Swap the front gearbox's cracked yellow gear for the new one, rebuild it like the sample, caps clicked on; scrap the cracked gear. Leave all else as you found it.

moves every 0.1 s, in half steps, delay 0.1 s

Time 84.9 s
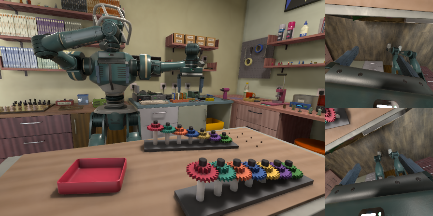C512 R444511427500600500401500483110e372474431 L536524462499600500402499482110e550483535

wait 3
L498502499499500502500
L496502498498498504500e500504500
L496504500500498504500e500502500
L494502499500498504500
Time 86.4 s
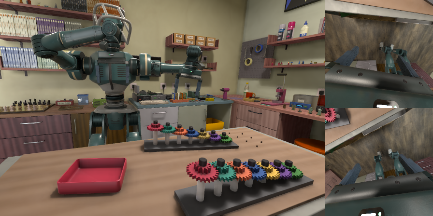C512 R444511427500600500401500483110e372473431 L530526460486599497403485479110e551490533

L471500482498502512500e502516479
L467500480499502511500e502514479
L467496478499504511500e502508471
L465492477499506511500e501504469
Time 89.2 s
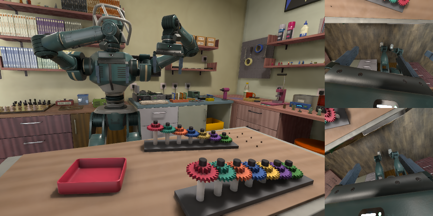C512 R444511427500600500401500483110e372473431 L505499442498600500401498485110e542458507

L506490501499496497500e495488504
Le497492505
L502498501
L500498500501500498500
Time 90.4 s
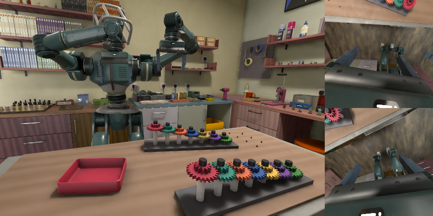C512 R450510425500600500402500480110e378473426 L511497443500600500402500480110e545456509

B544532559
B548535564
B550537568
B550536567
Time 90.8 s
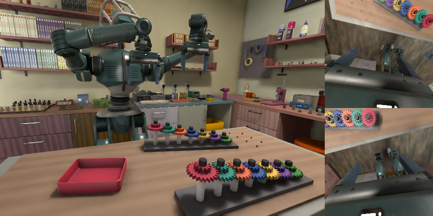C512 R484511417500600500407500463110e413473406 L542497445500600500407500463110e563456516

B546533562
B541529556
B533524546
B524517533
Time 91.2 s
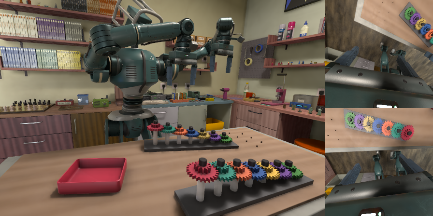C512 R527511416499600500417499445110e463473389 L577497454500600500417500445110e584456530

B514510518
hold
hold
hold
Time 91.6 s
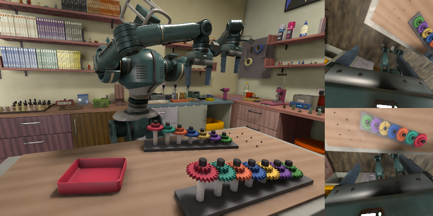C512 R537511417499600500420499441110e470473388 L585497458500600500420500441110e587456532

hold
hold
hold
hold
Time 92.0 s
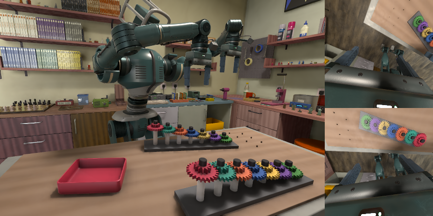C512 R536511417500600500419500441110e470473388 L585497458500600500419500441110e587456532

R498492499500504500460 L491506488498502504460
R495482497500512500460e491480500 L480516473496506507460
R483474489500522500460e477460497 L462530452495510513460
R472474480500528500460e464454492 L446540435494514520460
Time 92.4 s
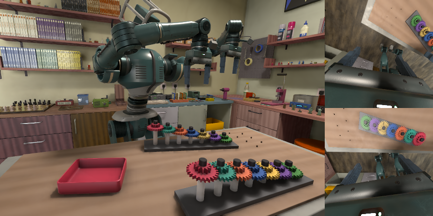C512 R536509417500600500417500444101e469472388 L583499455497600499418497442097e587456530

R461490472500532500460e452468483 L439546424490516522460
R454508468500536500460e447488476 L435548422489518524460
R452522467500538500460e444502472 L433550421488518526460
R452530467502536501464 L434548419488518526460
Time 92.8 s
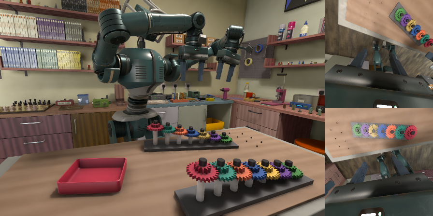C512 R528507411500600499406500465065e459465384 L570508440481598494414481453061e589457518

R455532469502536501500 L436546420489518524460
R457534470500536500500 L436548420489518524460e499530427
R457536470500536500500 L435548422488518526466e495536425
R458538473500536500500 L435546422488518526500e492544423
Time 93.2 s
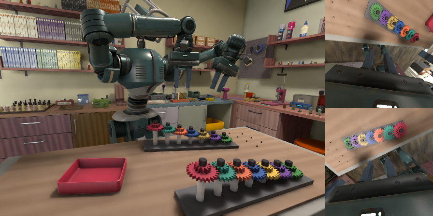C512 R516515404500600500400500496029e445469378 L554520421460591491414459468020e589464497

R458540473500536500500 L435546422488518526500e487550423
R460540474502536501500 L437544423489516524500
R459540471502536501500 L439542431488518526500
R461540472500536500500 L445540441488518526500
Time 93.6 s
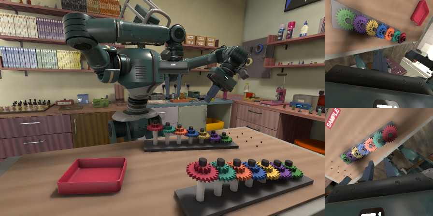C512 R507523398500600500403500524029e435473375 L540530404443581491420442483000e585477480

R461540475499536502500 L447546451491512516500
R461540475500536500500 L447552460496504507500e471532453
R461540475500534500500e457528495 L457546475
R467538478500532500500 L472532489
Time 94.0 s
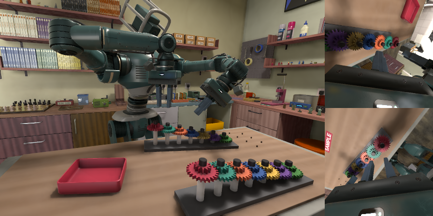C512 R499532392500600500413500549029e425478373 L529540394434574492426433492000e580485470

R476526485500522500500 L488516498
R485516490500514500500
L500500500
hold
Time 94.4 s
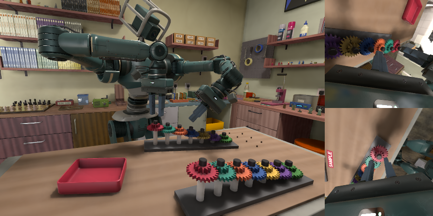C512 R494538388500600500422500562029e421481373 L526543393434574492426433492000e579486470

R500500500
hold
R500502500 L500502500
R498512499 L497514501
R497524501 L496528503
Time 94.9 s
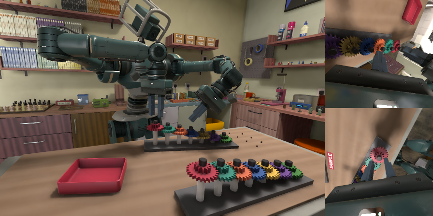C512 R494538388500600500422500562029e421481373 L526544393434574491426433492000e579486470

R497530501 L497532501
R500528500 L500532500
R500516500 L502530501
L502536501
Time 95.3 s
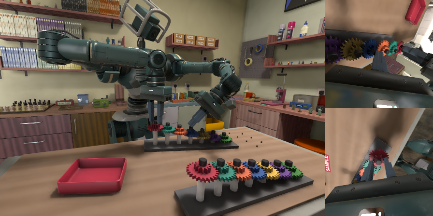C512 R493544389500600500422500562029e420483373 L525549394433574491427433492000e579490469

L502536501
R502502496500500500471
L502534501
hold
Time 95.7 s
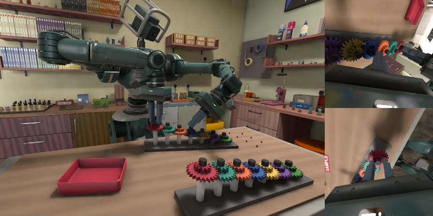C512 R493544389500600500422500562019e420484373 L525549394432573490427432493000e579491469

hold
R498500499
R498492499
R498480499
R499472497
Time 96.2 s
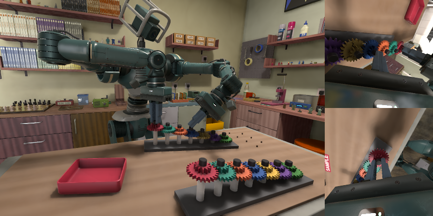C512 R493543389501600499422501562015e420483373 L525549394432573491428431492000e579491469

R498472495
R493486478
R487504461
R479530441
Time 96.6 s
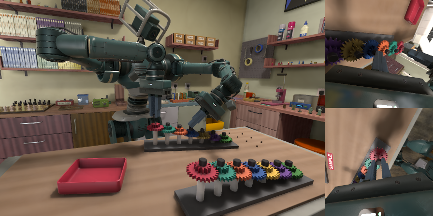C512 R492538386500600500421501562015e418482373 L525549394432573490427432493000e579491469

R473550428
R470564425
R473570428
R477574438e485522503
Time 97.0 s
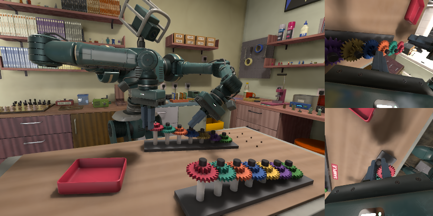C512 R486547374500600500421500562015e412486374 L525549394432573491427432492000e579491469

R482574449
R489558469
R495538484
R500520491
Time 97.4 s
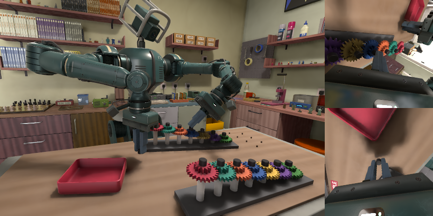C512 R482562364500600500421500562015e410491374 L525549394432573491427432492000e579491469

hold
R503502499
hold
hold
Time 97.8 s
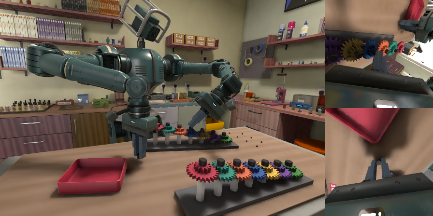C512 R482564363500600500421500562015e410492374 L525549394432573491427432492000e579491469

hold
R502502496
R503504495
hold
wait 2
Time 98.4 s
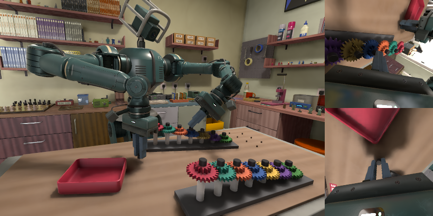C512 R482564363500600500421500562015e410492374 L525549394432573491427432492000e579491469

R502510496
R502516496
R502518496
R502516496500500500514
hold
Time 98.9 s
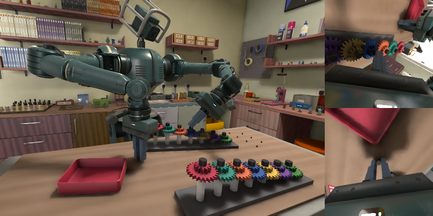C512 R482566363500600500421500562015e411493374 L525549394432573491427432492000e579491469

hold
hold
R499500497
R499488497
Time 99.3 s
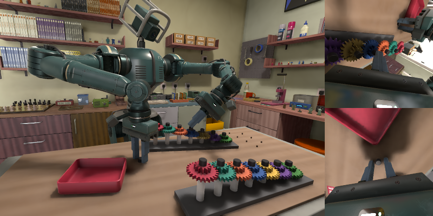C512 R482567363500600500421500562029e411494374 L525549394432573491427432492000e579491469

R503472499
R509444505
R517422514
R530420532
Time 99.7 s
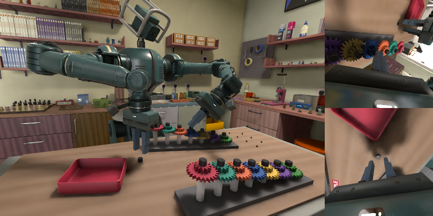C512 R483558364500600499422500562029e410491374 L525549394432573491427432492000e579491469

R544426549e532464495
R554442561e548466494
R562454567
R563472568
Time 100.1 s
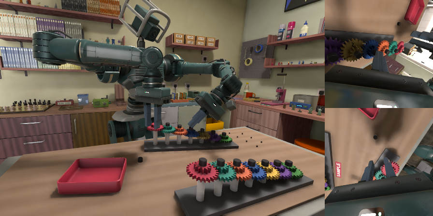C512 R493542376500600499421501562029e417484373 L525549394432573490427432493000e579491469

R558486565502500501500
R542500548
R527510526
R513512509
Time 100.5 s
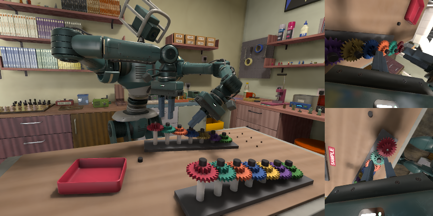C512 R504540389500600499421500562029e431482373 L525549394432573490427432493000e579491469

hold
hold
hold
hold
R502514496
